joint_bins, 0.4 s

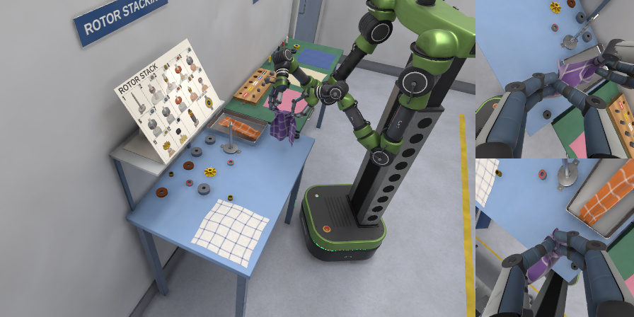R joints -2 17 117 60 -109 110, 544 -76 251, 25 28 -93, 20 -95 -23, 0, tips 0 -6 142, 12 7 145, -12 7 144. L joints -43 -6 138 -9 -67 151, 455 -17 250, 62 4 -78, 44 -84 30, 0, tips 0 5 142, 12 -4 144, -12 -6 145. Torso joints 638. Base. Camera 815 1207 1153, -6 -71 -70, -100 6 2

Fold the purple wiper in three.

128 128 128 128 128 128 0 128 128 128 128 128 128 128 128 128 128 128 128 128 128 128 0 128 128 128 128 128 128 128 128 128 128 128 128 128
